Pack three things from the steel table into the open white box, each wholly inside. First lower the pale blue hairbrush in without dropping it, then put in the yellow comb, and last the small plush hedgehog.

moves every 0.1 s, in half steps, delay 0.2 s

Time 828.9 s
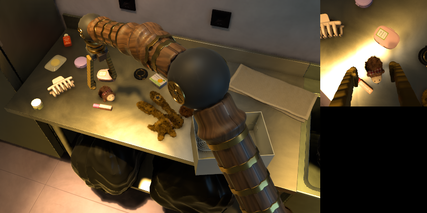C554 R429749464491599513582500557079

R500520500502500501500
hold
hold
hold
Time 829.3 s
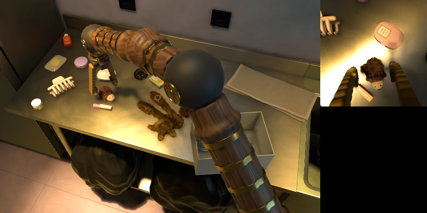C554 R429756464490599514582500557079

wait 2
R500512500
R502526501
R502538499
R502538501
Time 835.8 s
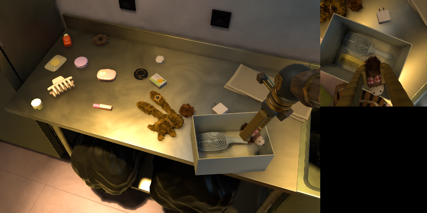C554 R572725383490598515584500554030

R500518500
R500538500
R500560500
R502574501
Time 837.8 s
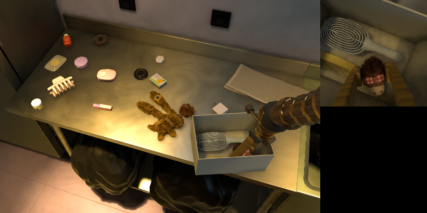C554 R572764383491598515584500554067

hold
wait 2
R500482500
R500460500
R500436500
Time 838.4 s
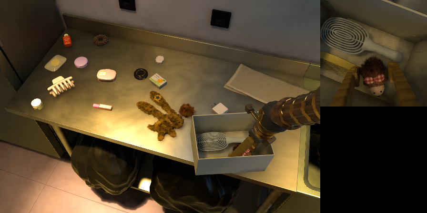C554 R572763383491599515584500554073

R500418500
R500406500
R500402500500500500503
R500400500500500500503
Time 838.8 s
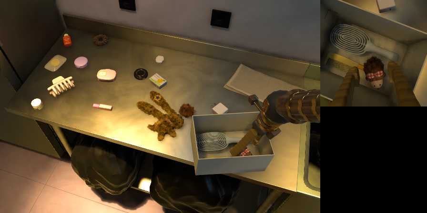C554 R572746383491598515584500554073

R499398502500498500515
R500400500
R500400500498500501526
R500406500
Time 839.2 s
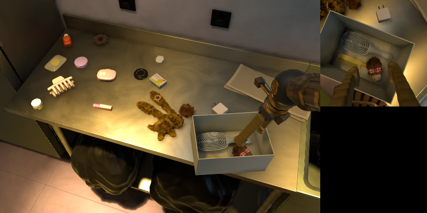C554 R572724383491598515584499554077

R500416500500500500515
R500438500
R500460500
R499482502
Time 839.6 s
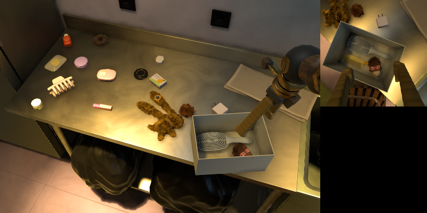C554 R572706383491598515584500554100

R499494502
hold
hold
hold
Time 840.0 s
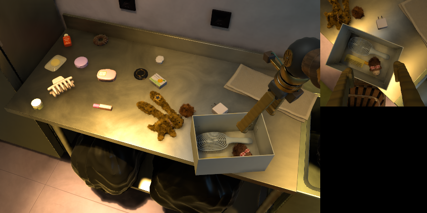C554 R572704383491598515584500554100

hold
hold
hold
hold
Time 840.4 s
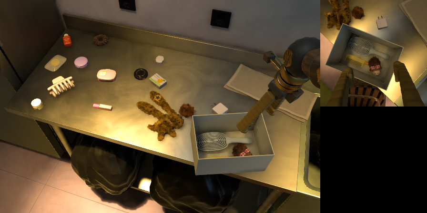C554 R572704383491598515584500554100

hold
hold
hold
hold
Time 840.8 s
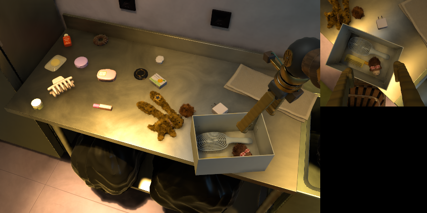C554 R572704383491598515584500554100

done
